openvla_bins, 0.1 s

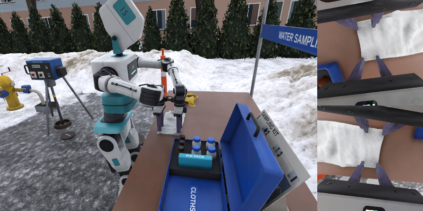R 13 142 1216, 5 91 42, -25 42 -87, 46. L 132 148 1186, 4 91 41, 25 -41 88, 46. Base. Camera 667, -5 -91 -42

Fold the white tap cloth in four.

128 128 128 128 128 128 91 128 128 128 128 128 128 91 128 128 128
